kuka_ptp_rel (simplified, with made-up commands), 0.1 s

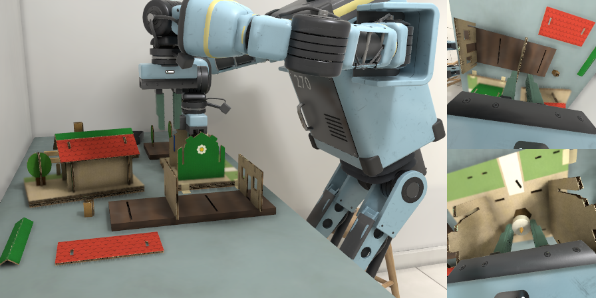R joints 99 17 -89 100 75 -90 83, 439 -22 44, 1 -2 -100, 0 100 -2, 36. L joints 114 40 -81 91 90 -99 -39, 545 227 186, 0 0 -100, 100 1 0, 20. Torso joints 429. Base. Camera 695 1144 361, -27 -93 -24, -96 28 1

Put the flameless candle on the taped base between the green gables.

R: PTP_REL {A1 -0.22, A2 -0.09, A3 -0.13, A4 -0.13, A5 -0.25, A6 0.16, A7 0.01}
R: GRIP(32.7)
